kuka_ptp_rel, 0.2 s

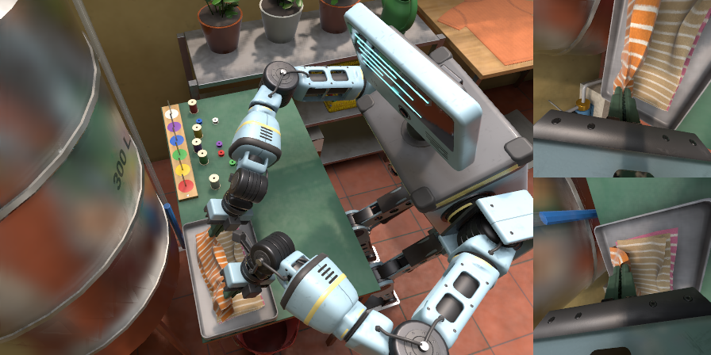R joints 136 9 -104 77 -104 70 -18, 661 -3 81, 49 1 -87, -87 -2 -49, 2. L joints 131 35 -94 95 69 -74 -26, 655 169 88, 50 -1 -87, -87 -1 -50, 2. Torso joints 303. Base. Camera 647 458 983, -15 -54 -82, -96 27 0

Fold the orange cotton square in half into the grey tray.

R: PTP_REL {A1 0.17, A2 0.82, A3 -0.52, A4 2.94, A5 -1.60, A6 -0.14, A7 2.59}
R: GRIP(4.3)
L: PTP_REL {A1 -0.40, A2 0.94, A3 -0.27, A4 2.74, A5 -1.68, A6 0.04, A7 2.11}
L: GRIP(1.2)
SET_torso({t1 -1.6})
